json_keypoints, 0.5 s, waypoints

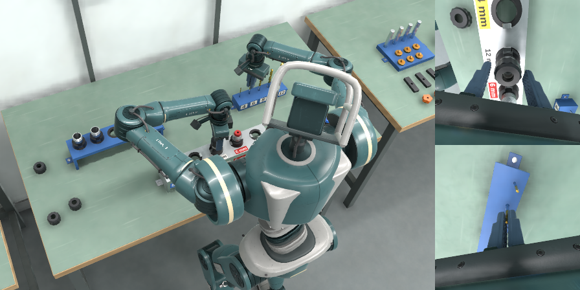R 561 -207 892, 0 0 -100, 86 50 0, 4. L 349 47 937, 0 0 -100, 97 -25 0, 52. Base. Camera -480 543 2307, 49 -29 -82, -44 -90 6
{"right": {"points": [561.0, -206.7, 1012.4, 550.2, -213.3, 892.4, 571.4, -201.0, 892.4]}, "left": {"points": [348.5, 47.7, 1057.0, 383.4, 38.2, 937.0, 313.6, 56.1, 936.9]}, "base": [0.0, 0.0, 0.000]}

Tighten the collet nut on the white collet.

{"right": {"points": [561.1, -206.6, 1011.4, 552.2, -212.2, 891.5, 569.5, -202.1, 891.4]}, "left": {"points": [349.4, 47.6, 1056.9, 374.6, 40.6, 936.9, 324.2, 53.4, 936.9]}, "base": [-0.1, -0.1, 0.000]}
